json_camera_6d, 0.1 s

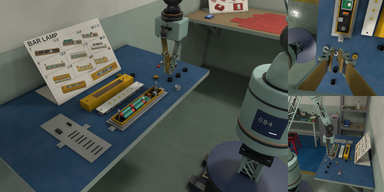R 119 -131 1083, 2 80 60, -80 -35 48, 14. Base. Camera 1408, 0 -82 -58
{"arm": {"position": [0.119, -0.131, 1.083], "rotation": [-0.596, 0.494, -0.633, -0.803, -0.348, 0.483], "gripper": 0.014}, "base": [0.000, 0.000, 0.000]}

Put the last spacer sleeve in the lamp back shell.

{"arm": {"position": [0.078, -0.111, 1.036], "rotation": [-0.596, 0.464, -0.656, -0.803, -0.343, 0.487], "gripper": 0.008}, "base": [0.000, 0.000, 0.000]}
